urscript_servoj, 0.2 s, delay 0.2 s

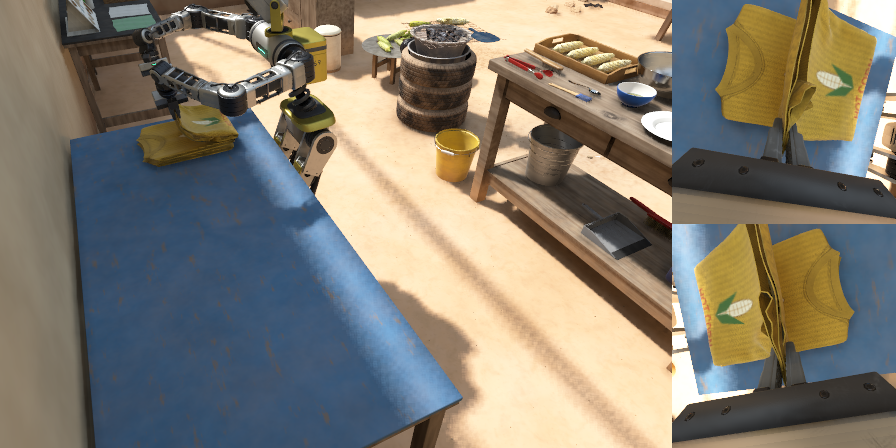R joints 96 53 -95 90 -67 81 -53, 470 -215 982, -8 36 -93, 100 -1 -9, 7. L joints 87 24 -82 84 -79 81 -30, 472 11 982, -9 -36 -93, -100 1 9, 6. Torso joints 405. Base. Camera 661 1676 1795, -35 -68 -65, -89 46 0
servoj([1.6727, 0.9238, -1.6564, 1.5745, -1.1622, 1.4124, -0.9239]) # right
rq_move(238) # right
servoj([1.5122, 0.4134, -1.4252, 1.4707, -1.3778, 1.4144, -0.5223]) # left
rq_move(240) # left
set_torso([0.405])
set_base([0.000, 0.000, 0.0000])

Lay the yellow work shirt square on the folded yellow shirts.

servoj([1.6547, 0.8995, -1.6602, 1.5317, -1.1638, 1.4116, -0.9441]) # right
rq_move(240) # right
servoj([1.4963, 0.3959, -1.4284, 1.4205, -1.3715, 1.4161, -0.5563]) # left
rq_move(243) # left
set_base([0.000, 0.000, -0.0001])
